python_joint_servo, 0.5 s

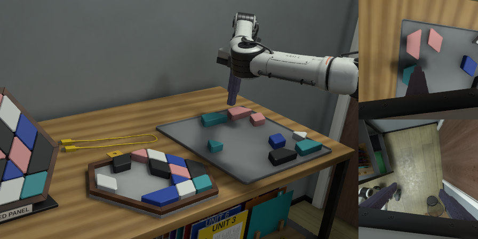R joints -40 125 36 75 118 -88 6, 483 -473 226, 0 0 -100, 0 -100 0, 128. L joints 80 35 -74 66 -102 96 -25, 582 272 82, 0 0 -100, -82 -57 0, 0. Torso joints 328. Base. Camera -821 1101 692, 83 -39 -39, -37 -92 11
right.servo_j([-0.700, 2.181, 0.628, 1.305, 2.053, -1.538, 0.110])
right.gripper.move(0.128)
left.servo_j([1.398, 0.606, -1.288, 1.155, -1.777, 1.681, -0.442])
left.gripper.move(0.000)
torso.move(0.328)
base.move(0.000, 0.000, 0.000)

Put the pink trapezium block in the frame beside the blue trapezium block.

right.servo_j([-0.702, 2.182, 0.628, 1.302, 2.054, -1.537, 0.109])
left.servo_j([1.409, 0.499, -1.307, 1.018, -1.791, 1.657, -0.555])
left.gripper.move(0.040)
